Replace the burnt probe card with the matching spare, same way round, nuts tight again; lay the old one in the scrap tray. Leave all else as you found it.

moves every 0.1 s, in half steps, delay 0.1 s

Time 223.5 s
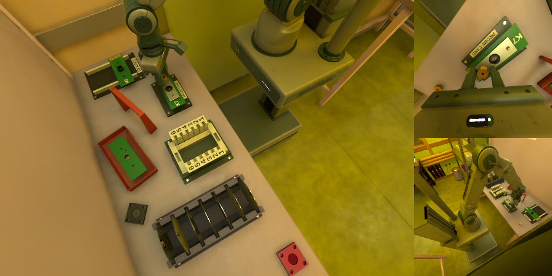C568 R460636358501600499494499400033e517512378

R500500500500386500500
R500500500500386500500
R499500502500386500500
R500500500500386500500
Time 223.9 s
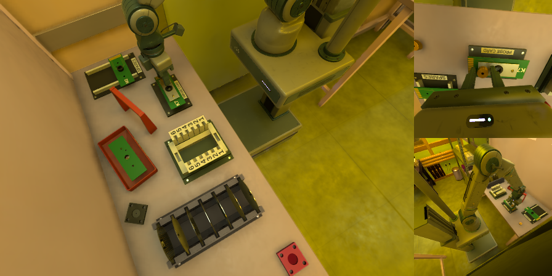C568 R460636358501600500569499428033e515512383

R500500500501386498500
R499500502503386499500
R500500500500384500500
R500500500500384500500
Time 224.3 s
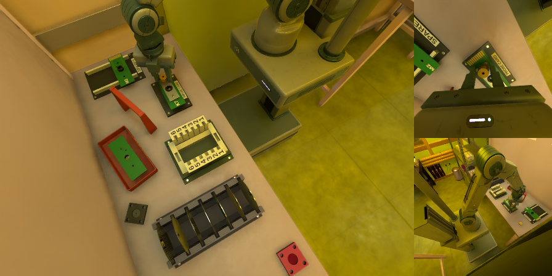C568 R460636358501600500600499502033e512512388

R499500502500386500500
R500500500501386498500
R500500500501386498500
R500500500500386500500
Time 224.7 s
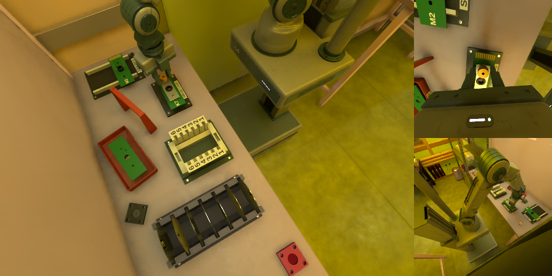C568 R460636358501600500565500576033e509513394

R500502500500386500500
R500502500501392498467
R498500499500428500500
R500500500500468500500
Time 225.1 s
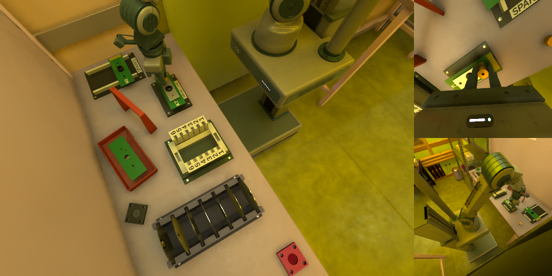C568 R460636358501600500493500600023e506515401

R500500500500494500500
R500500500500512500500
R500500500499552502500
R500500500500592500500
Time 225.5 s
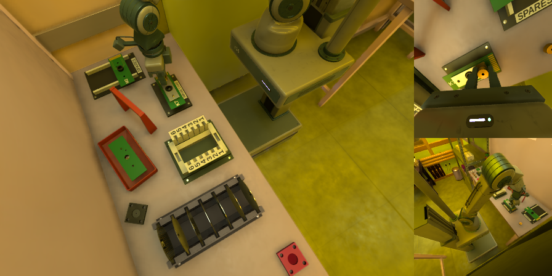C568 R460636358501600499493501600022e505515402

R500498500500612500500
R501498498499614502500
R501498498499614502500
R501498498499614502500
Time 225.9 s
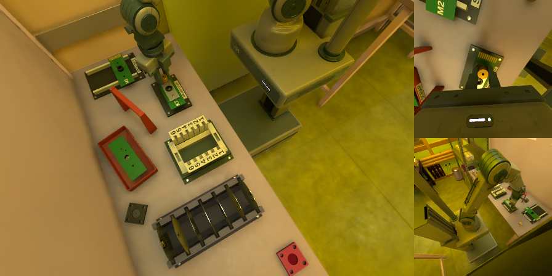C568 R460636358501600499566500575022e508513396

R501498498499616502500
R499498497499616502500
R499498497499614502500
R499496497499614502500
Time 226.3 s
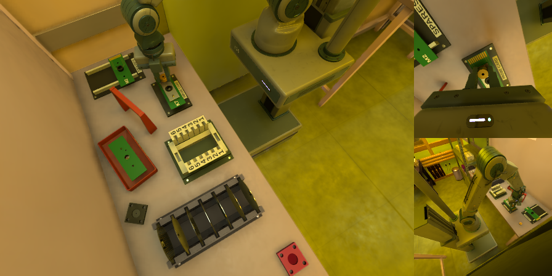C568 R460636359501600500600499501022e511512390

R499496497499614502500
R499496497499614502500
R499496497499616502500e516498466
R499496497499616502500
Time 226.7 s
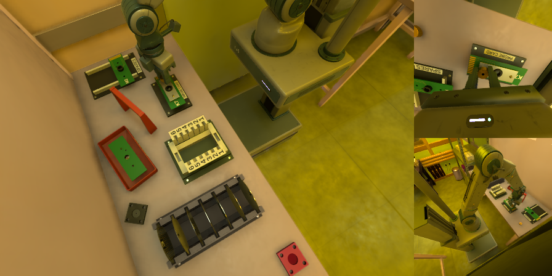C568 R460636359502600500568499427022e514512385

R499496497501614503500
R498496499501614503500
R498496499501614503500
R498496499501616503500
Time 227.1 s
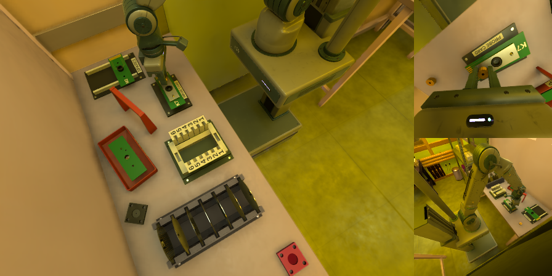C568 R460636358501600500492500400022e516512378

R498496499501616503500
R498496499499614502500
R500496500500614500500
R500496500500614500500
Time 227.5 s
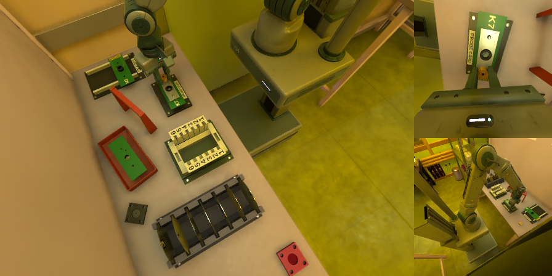C568 R460636358501600499421501439022e519513372

R500496500500616500500
R500496500500616500500
R503496499502614501500
R503496499502614501500
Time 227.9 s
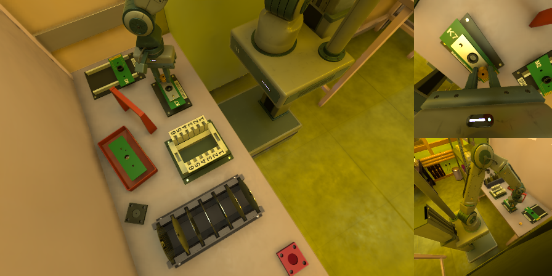C568 R460636358501600499402501518022e521515365

R503496499500614500500
R503494499500608500500
R503494499500568500500
R503494499500526500500
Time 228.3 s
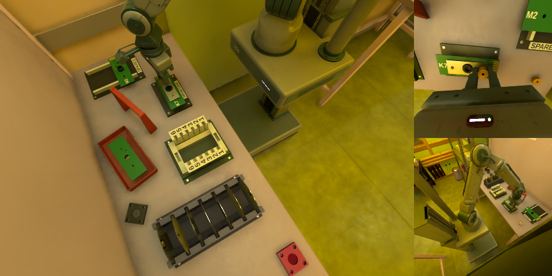C568 R459636358501600499443501582022e524517358

hold
hold
R503494499500452500511
R503494499500406500500
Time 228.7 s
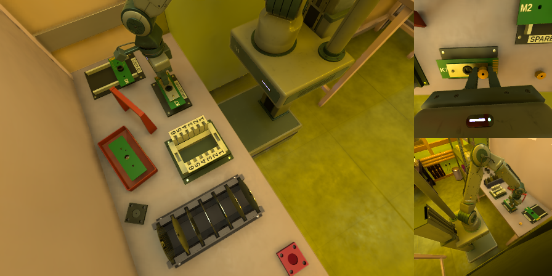C568 R459636358501600499445501583022e525518357

R503496499500384500500
R502500501500384500500
R501502503500384500500
R499500502500386500500
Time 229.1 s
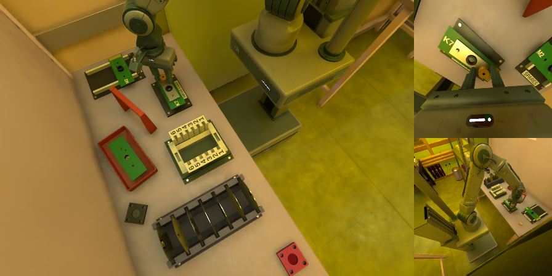C568 R460636358501600499401501516033e523515364

R499500502500386500500
R498500499500384500500
R500500500500384500500
R500500500500386500500
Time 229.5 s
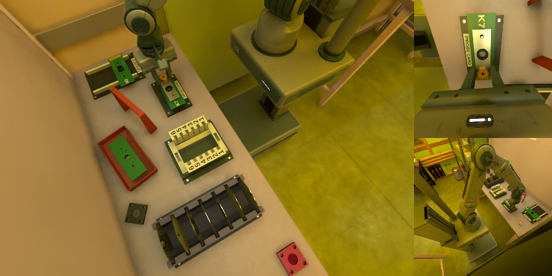C568 R460636358501600499422500438033e520513371

R500500500500386500500
R500498500501386498500
R500500500503386499500
R499500502500386500500
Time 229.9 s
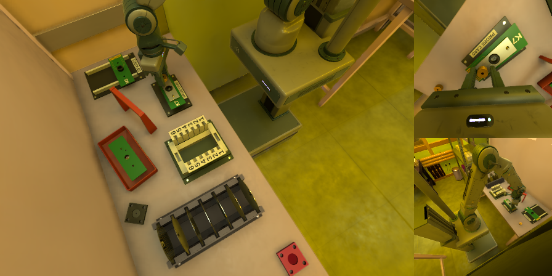C568 R460636358501600500493500400033e517512377

R502500501500386500500
R499500502500386500500
R500500500500386500500
R498500499500386500500
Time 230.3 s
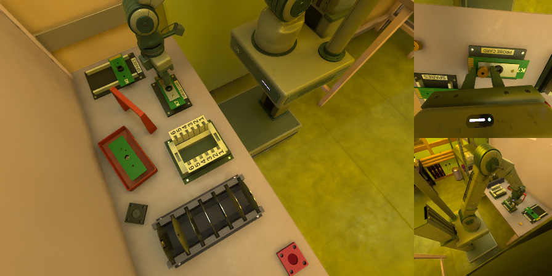C568 R460636358501600500569499428033e515512383

R500500500501384498500
R500500500503384499500
R500500500502386501500
R500500500500386500500
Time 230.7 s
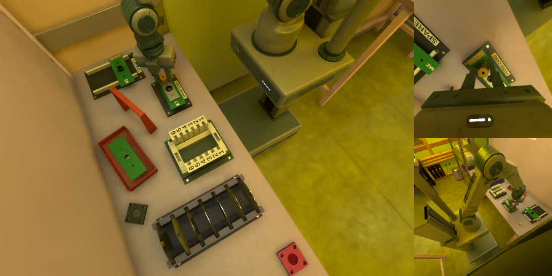C568 R460636358501600500600499503033e512512388

R499500502501386498500
R499502502501386498500
R500500500501386498500
R500500500500386500500
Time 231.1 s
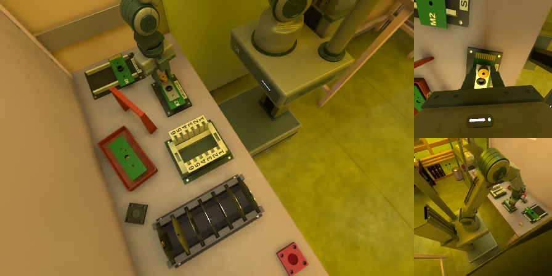C568 R460636358501600500565499576033e509513394

R500500500500386500500
R500502500501392498467
R500500500501428498500
R500500500500468500500
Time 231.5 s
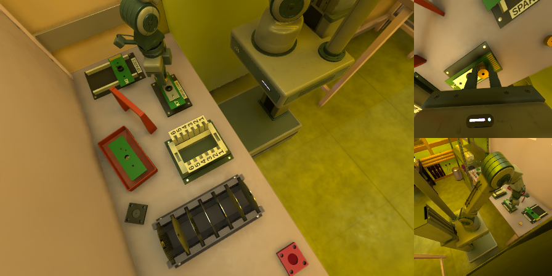C568 R460636358501600500493500600023e506514400

R500500500500494500500
R500500500500512500500
R500500500499552502500
R500500500499592502500
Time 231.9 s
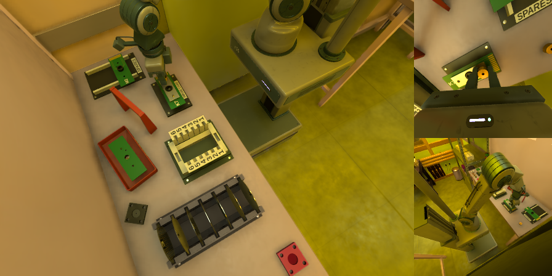C568 R460636358501600500493500600022e505515401

R500500500499612502500
R501498498499614502500
R501498498499614502500
R501498498499614502500
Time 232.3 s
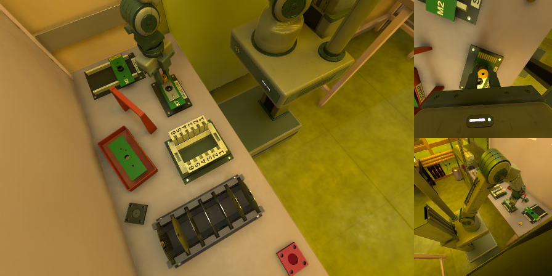C568 R460636359501600500566499575022e508513396

R501498498499614502500
R499498497499614502500
R499498497499616502500
R499498497499616502500
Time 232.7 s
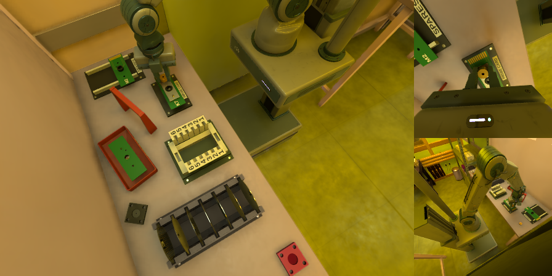C568 R460636359502600500600498502022e511512390

R499498497499614502500
R499498497498614504500
R499496497501614503500
R499496497501614503500
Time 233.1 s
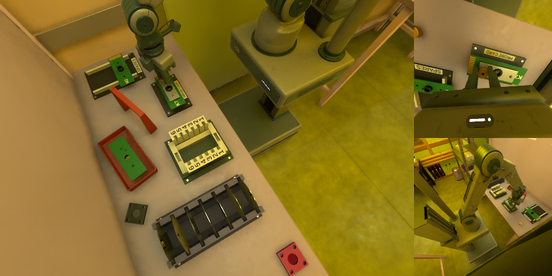C568 R460636359501600500568499427022e513512385

R499496497499616502500
R498496499499616502500
R498496499501614503500e516502466
R498496499501614503500
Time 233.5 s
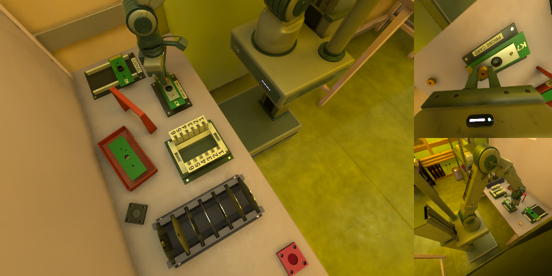C568 R460636358502600500492500400022e516512379

R498496499501614503500
R498496499499616502500
R500496500499616502500
R500496500500614500500
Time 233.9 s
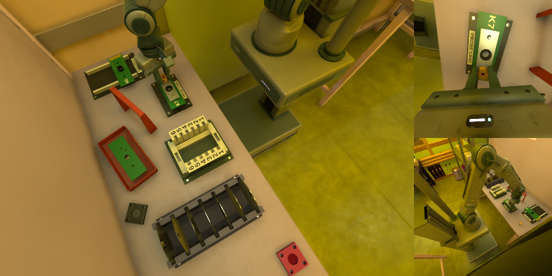C568 R460636358501600499421501439022e519513372

R500496500500614500500
R500496500500614500500
R502496501502614501500
R503496499502614501500
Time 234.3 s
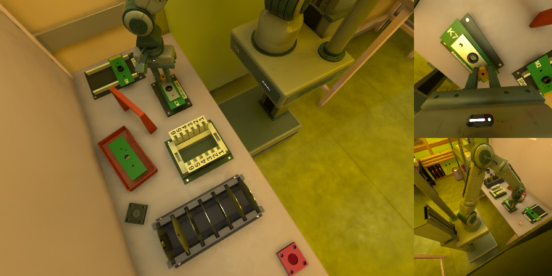C568 R460636358501600499402501517022e521515366

R503496499500616500500
R503496499500608500500
R503496499500568500500
R504496500500526500500
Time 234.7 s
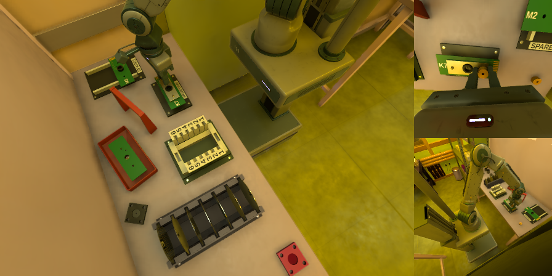C568 R459636358501600499442501582022e524517358

hold
hold
R504496500500452500511
R503496499500406500500
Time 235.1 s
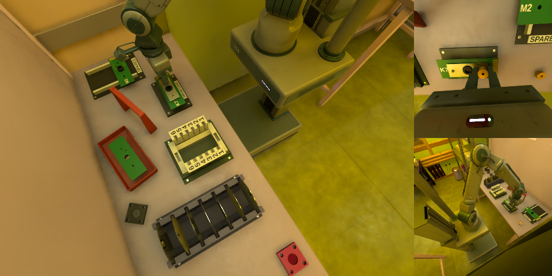C568 R459636358500600499445501583022e525518357

R503496499500384500500
R503496499500382500500
R503496499500382500500
R502498501500384500500
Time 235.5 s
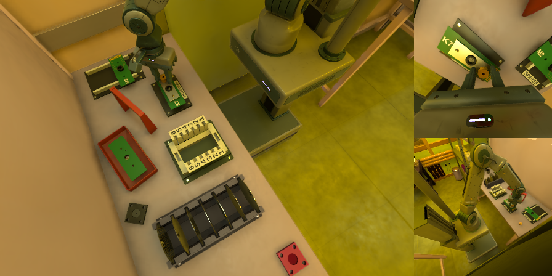C568 R460636358501600500401501517033e522515364

R499500502500384500500
R499500502500384500500
R499500502500386500500
R500500500501386498500
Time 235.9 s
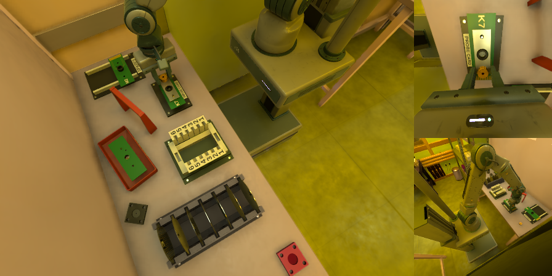C568 R460636358500600499422500438033e520513371

R500500500501386498500
R500500500500386500500
R500500500500386500500
R500500500500384500500
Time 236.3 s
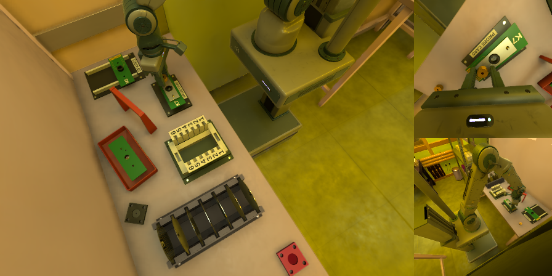C568 R460636358501600499493499400033e517512377

R500500500500384500500
R499500502500386500500
R499500502500386500500
R500500500502386501500
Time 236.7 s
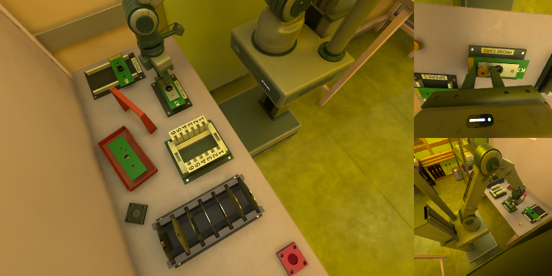C568 R460636358501600499569499428033e514512383

R500500500503386499500
R500500500501386498500
R498500499501386498500
R500500500500386500500
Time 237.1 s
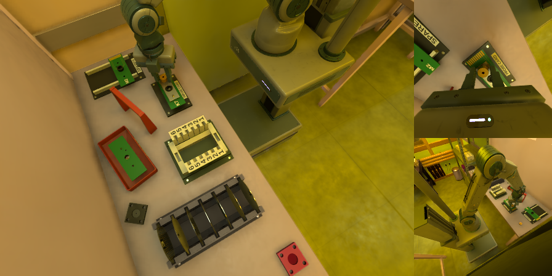C568 R460636358501600500600499503033e512512388

R500500500500386500500
R501502503501386498500
R499500502501384498500
R500500500500384500500
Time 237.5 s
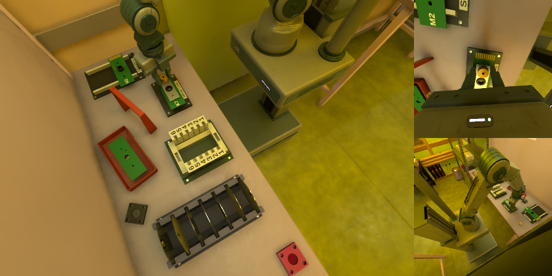C568 R460636358501600500565499576033e509513394

R500500500500386500500
R500502500500394500467
R498500499500428500500
R500500500500468500500
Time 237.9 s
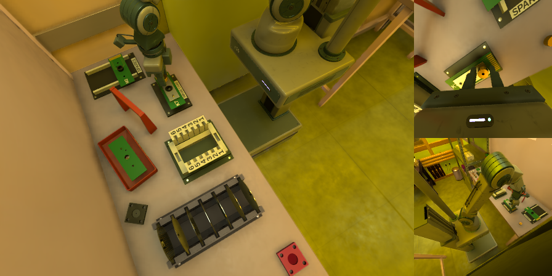C568 R460636358501600499493501600024e506514401

R500500500500494500500
R500500500500512500500
R500500500500548500500
R500500500500584500500
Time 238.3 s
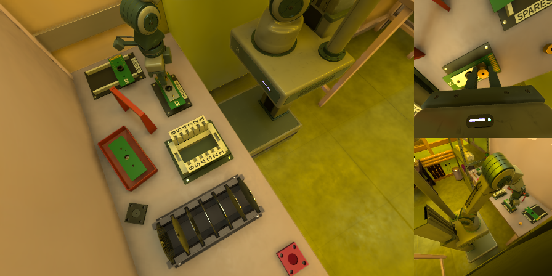C568 R460636358501600499493501600023e505515402

R501498498500602500500
R501498498499604502500
R501498498499604502500
R501498498499606502500
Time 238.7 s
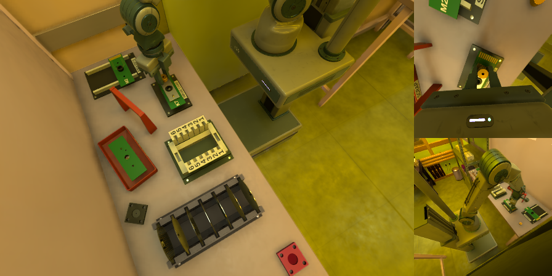C568 R460636359501600500561500580023e508513396

R501498498499606502500
R501498498499604502500
R499498497499604502500
R499498497499606502500
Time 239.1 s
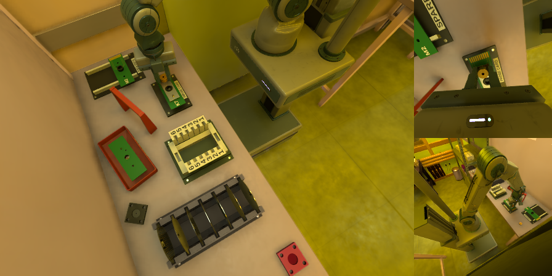C568 R460636359501600500599499516023e511512391

R499498497499606502500
R499496497499604502500
R499496497498604504500
R499496497498604504500
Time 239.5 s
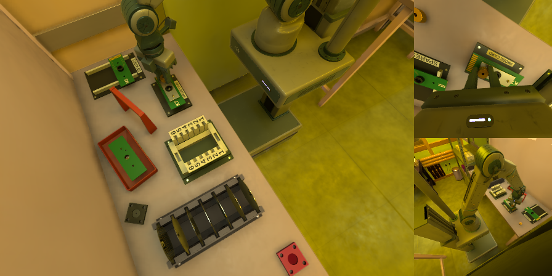C568 R460636359502600500582499443023e513512386

R499496497499606502500
R499496497499606502500e515500467
R499496497499606502500
R498496499500606500500
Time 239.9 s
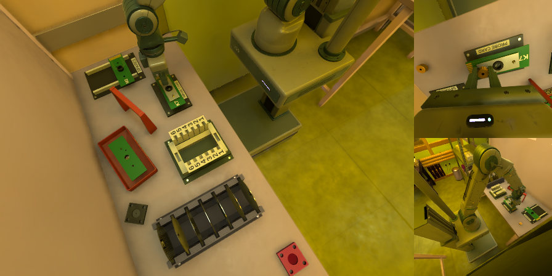C568 R460636358501600499520499402024e515512380

R501496498500606500500
R501498498500606500500
R501498498500606500500
R501498498500608500500
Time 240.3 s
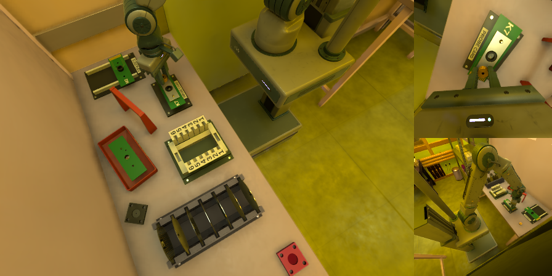C568 R460636358501600500448500415022e518512375

R500498500500610500500
R500498500500608500500
R500500500500608500500
R500500500500600500500
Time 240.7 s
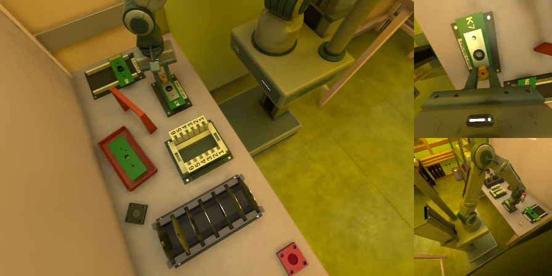C568 R460636358501600499403501475023e520514369

R502500501500566500500
hold
hold
hold
